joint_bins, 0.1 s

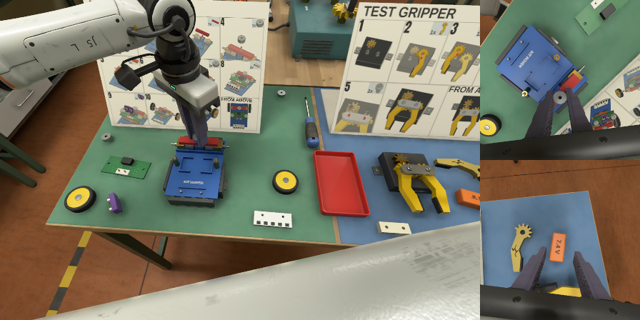R joints 62 102 -70 122 -103 100 143, 242 -549 85, -21 -34 -92, -85 53 0, 52. L joints 89 13 -88 82 -92 91 -166, 482 15 80, 0 0 -100, 82 58 0, 23. Torso joints 368. Base. Head -11 56. Camera 140 -14 472, 55 -11 -83, -20 -98 0

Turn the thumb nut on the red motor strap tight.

128 128 128 128 128 128 128 103 128 128 128 128 128 128 131 66 128 128 128 128 128 128
